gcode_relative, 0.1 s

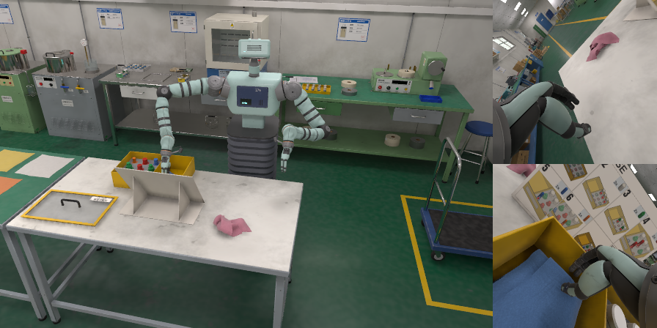R 430 -450 81, 0 0 -100, 100 -3 0, 24, tips 13 21 104, 17 58 105, 3 57 105. L 393 219 172, 0 0 -100, -100 3 0, 40, tips 12 -13 104, 18 -66 105, 3 -66 105. Base. Camera 2192 256 1232, -86 -12 -50, -14 99 1

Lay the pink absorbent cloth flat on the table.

T1 G91 G1 X-0.5 Y-0.3 Z4.2 A0.0 B0.0 C0.0 S24.6
